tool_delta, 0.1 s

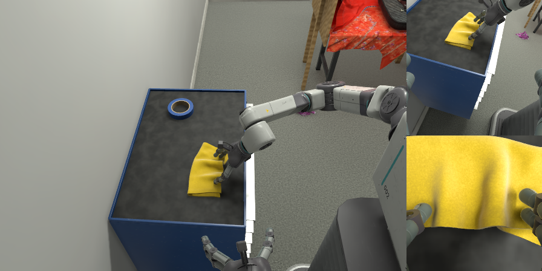R 3 947 693, -57 81 11, 10 -6 99, 95, tips 0 -55 146, 12 55 147, -12 59 147. L 41 708 314, -10 50 86, 99 -6 15, 126, tips 0 75 145, 12 -74 147, -12 -74 147. Camera 1935, -4 74 67, 100 5 0

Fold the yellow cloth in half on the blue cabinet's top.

R502500499500501503501t500500500i500500500m500499500 L500500500500500500500
